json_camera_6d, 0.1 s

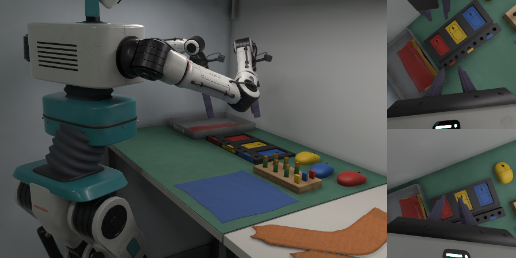R 241 -66 1525, 23 89 39, 5 38 -92, 40. L 63 -63 1497, 23 91 35, 6 35 -93, 41. Base. Camera 474, 2 -96 -27
{"right": {"position": [0.241, -0.066, 1.525], "rotation": [0.972, -0.231, -0.042, 0.051, 0.384, -0.922], "gripper": 0.040}, "left": {"position": [0.063, -0.063, 1.497], "rotation": [0.972, -0.231, -0.030, 0.055, 0.352, -0.935], "gripper": 0.041}, "base": [0.000, 0.000, 0.000]}

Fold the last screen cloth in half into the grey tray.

{"right": {"position": [0.243, -0.062, 1.491], "rotation": [0.970, -0.205, -0.129, -0.053, 0.342, -0.938], "gripper": 0.042}, "left": {"position": [0.065, -0.064, 1.483], "rotation": [0.971, -0.206, -0.120, -0.049, 0.321, -0.946], "gripper": 0.043}, "base": [0.000, 0.000, 0.000]}
